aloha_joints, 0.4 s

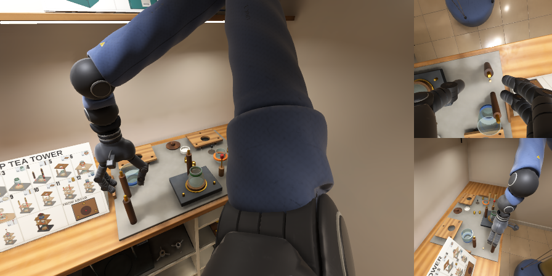R joints -28 134 24 133 -55 19 120, 553 -361 1015, 0 -1 -100, 77 64 -1, 68, tips 0 -46 177, 15 44 178, -15 45 178. Torso joints 645. Base. Head -62 32. Camera 97 -85 1482, 40 -75 -53, -88 -47 0
[-0.489, 2.347, 0.420, 2.322, -0.965, 0.337, 2.086, 0.44, 0.000, -0.046, 0.177, 0.015, 0.044, 0.178, -0.015, 0.045, 0.178, 0.645, 0.000, 0.000, 0.000, -1.083, 0.557]

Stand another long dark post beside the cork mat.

[-0.537, 2.356, 0.432, 2.326, -0.932, 0.297, 2.113, 0.45, 0.000, -0.046, 0.177, 0.015, 0.044, 0.178, -0.015, 0.045, 0.178, 0.645, 0.000, 0.000, 0.000, -1.080, 0.558]
